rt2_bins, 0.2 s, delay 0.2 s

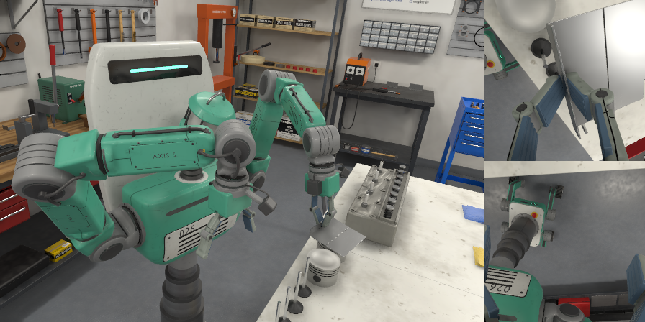R 396 -201 293, 0 0 -100, 0 -100 0, 116. L 441 111 233, 21 0 -98, 98 1 21, 3. Base. Camera 820 -656 745, -61 69 -40, 73 68 7

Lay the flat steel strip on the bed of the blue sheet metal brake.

0 128 126 128 129 128 128 0 128 126 128 129 128 128 255 126 140 136
